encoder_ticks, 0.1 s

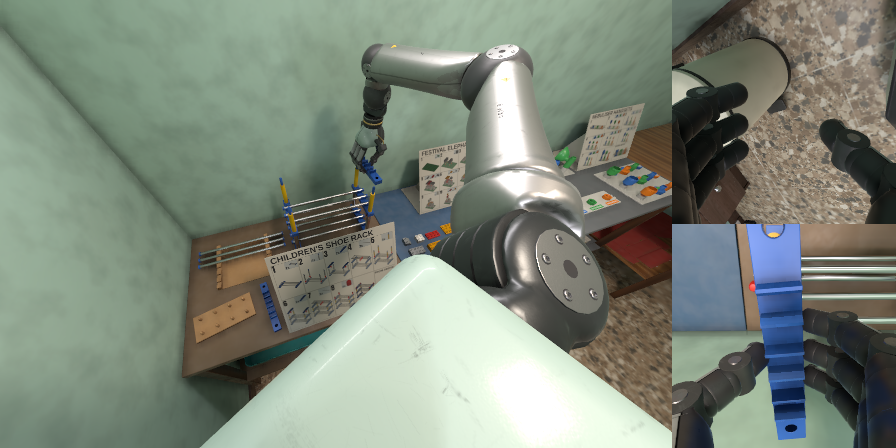R joints 113 62 -125 69 -80 16 23, 534 -570 1121, 1 1 -100, 31 95 2, 20, tips 0 -19 144, 23 19 146, 0 19 146, -23 19 146. L joints -7 12 -123 25 -12 -21 -107, -193 315 524, -32 25 -91, 50 -77 -39, 50, tips 0 34 145, 23 -33 147, 0 -33 147, -23 -33 147. Torso joints 895. Base. Head -41 52. Camera 109 -52 1616, 47 -41 -78, -66 -75 0
3335,2755,628,2828,1141,2225,2309,20,0,-19,144,23,19,146,0,19,146,-23,19,146,1965,2182,643,2338,1907,1808,827,50,0,34,145,23,-33,147,0,-33,147,-23,-33,147,895,0,0,2048,1577,2635

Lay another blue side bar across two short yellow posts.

3303,2740,631,2784,1164,2230,2332,5,0,7,131,23,4,140,0,3,140,-23,3,140,1964,2182,643,2336,1908,1808,827,50,0,35,145,23,-33,147,0,-33,147,-23,-33,147,895,0,0,2048,1578,2635
